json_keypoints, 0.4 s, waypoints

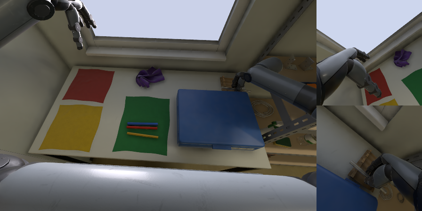R 608 -414 853, -25 1 -97, 97 -3 -25, 7, tips 17 35 124, 25 60 125, 6 59 125, -13 56 121. L 542 273 1197, 0 0 -100, -100 0 0, 96, tips 17 13 122, 29 -106 123, 6 -107 125, -18 -107 121. Base. Head 3 60. Camera 117 3 1472, 50 3 -87, 5 -100 0
{"right": {"points": [637.1, -414.7, 969.6, 594.3, -413.3, 856.7, 620.7, -414.1, 850.0], "thumb": [16.6, 35.4, 123.6], "index": [24.6, 59.6, 125.0], "middle": [5.6, 58.7, 124.6], "ring": [-13.4, 56.4, 121.3]}, "left": {"points": [541.7, 272.9, 1317.3, 483.6, 272.9, 1197.3, 599.6, 272.9, 1197.2], "thumb": [16.9, 12.6, 122.0], "index": [29.1, -106.0, 123.5], "middle": [5.6, -106.9, 124.6], "ring": [-18.0, -107.0, 121.0]}, "base": [0.0, 0.0, 0.000], "head": [0.052, 1.046]}

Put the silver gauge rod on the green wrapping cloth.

{"right": {"points": [629.2, -397.6, 1023.3, 596.6, -396.4, 907.4, 616.2, -396.8, 903.6], "thumb": [16.9, 46.7, 120.3], "index": [23.6, 52.3, 122.7], "middle": [5.6, 55.9, 123.5], "ring": [-13.5, 54.0, 120.5]}, "left": {"points": [541.6, 273.0, 1317.3, 483.6, 273.0, 1197.3, 599.6, 273.0, 1197.2]}}
